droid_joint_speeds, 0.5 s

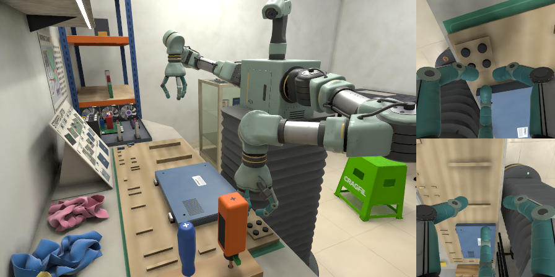R joints 114 63 -86 126 -112 129 51, 351 -292 277, 0 0 -100, -86 52 0, 60, tips 0 -38 146, 33 19 147, -33 19 147. L joints 75 75 -86 131 -132 102 40, 339 349 59, -1 0 -100, 97 26 -1, 24, tips 0 20 133, 17 -10 133, -17 -10 132. Torso joints 336. Base. Camera 659 809 467, -37 -87 -33, -92 39 0

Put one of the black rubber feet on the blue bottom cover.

[0.00, 0.00, 0.00, 0.00, 0.00, 0.00, 0.00, 0.58, 0.000, 0.000, 0.000, 0.000, 0.000, 0.000, 0.000, 0.000, 0.000, -0.14, -0.02, -0.04, -0.05, -0.08, -0.15, 0.05, 0.83, 0.000, 0.000, 0.000, 0.000, 0.000, 0.000, 0.000, 0.000, 0.000, 0.000, 0.000, 0.000, 0.000]
